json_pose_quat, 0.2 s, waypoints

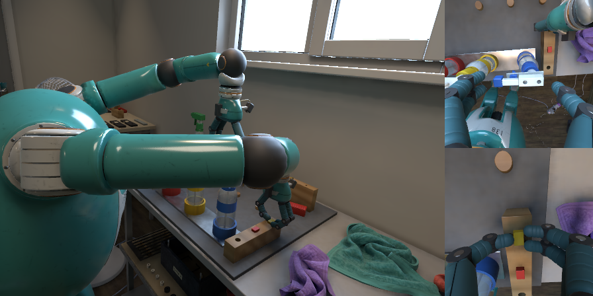R 552 -166 61, 0 0 -100, 26 -97 0, 12, tips 0 -15 129, 12 14 131, -12 14 131. L 422 -81 277, 4 1 -100, 13 -99 -1, 100, tips 0 59 145, 12 -58 147, -12 -59 146. Base. Camera 85 -706 510, 44 85 -31, 90 -43 8
{"right": {"position": [0.552, -0.166, 0.061], "rotation": [0.001, 0.991, 0.130, -0.001], "gripper": 0.012, "thumb": [0.000, -0.015, 0.129], "index": [0.012, 0.014, 0.131], "middle": [-0.012, 0.014, 0.131]}, "left": {"position": [0.422, -0.081, 0.277], "rotation": [0.005, -0.998, -0.067, -0.018], "gripper": 0.100, "thumb": [0.000, 0.059, 0.145], "index": [0.012, -0.058, 0.147], "middle": [-0.012, -0.059, 0.146]}, "base": [0.000, 0.000, 0.000]}

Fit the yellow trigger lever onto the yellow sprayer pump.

{"right": {"position": [0.552, -0.166, 0.059], "rotation": [0.001, 0.991, 0.130, -0.002], "gripper": 0.010, "thumb": [0.000, -0.016, 0.129], "index": [0.012, 0.011, 0.130], "middle": [-0.012, 0.011, 0.130]}, "left": {"position": [0.423, -0.081, 0.285], "rotation": [0.006, -0.998, -0.067, -0.018], "thumb": [0.000, 0.060, 0.145], "index": [0.012, -0.058, 0.146]}}
